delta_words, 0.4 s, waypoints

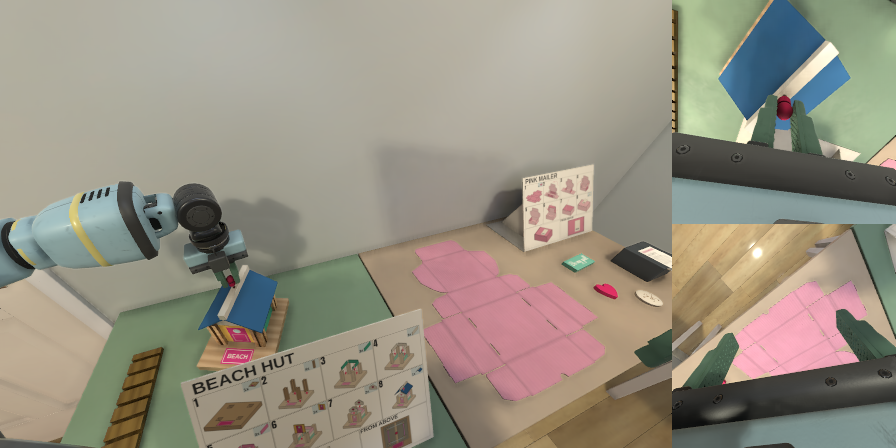R 489 329 124, 1 100 1, -100 1 10, 110. L -254 436 342, 0 100 0, 89 0 46, 17. Base. Head 5 38. Camera 662, 0 62 79, 100 0 0

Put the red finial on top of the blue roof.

L down 8 away 1 close 17 B500500500
